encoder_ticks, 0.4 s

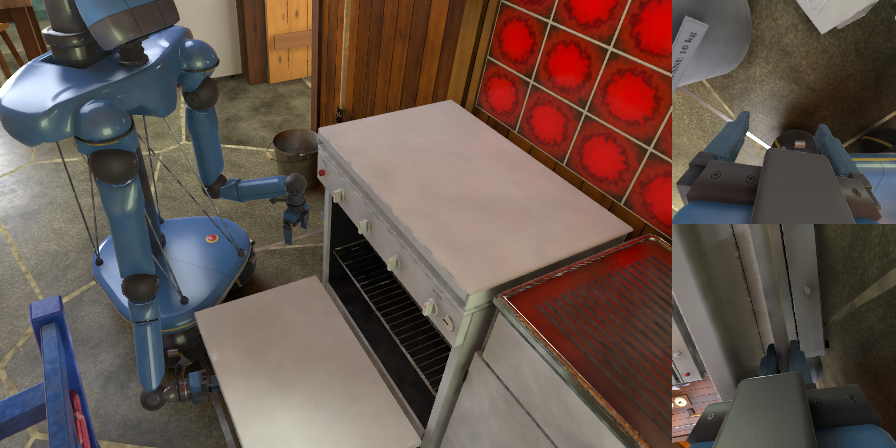R joints 59 10 37 84 -91 -43, 421 -351 233, 81 59 -6, -4 -4 -100, 18. L joints 3 -5 116 0 -111 -15, 393 232 326, 0 0 -100, -21 -98 0, 94. Torso joints 173. Camera 923 -1061 1564, -21 73 -65, 95 31 4
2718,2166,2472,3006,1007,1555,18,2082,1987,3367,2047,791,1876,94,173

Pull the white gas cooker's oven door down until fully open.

2714,2160,2484,3000,1016,1563,38,2082,1987,3368,2047,789,1876,94,172
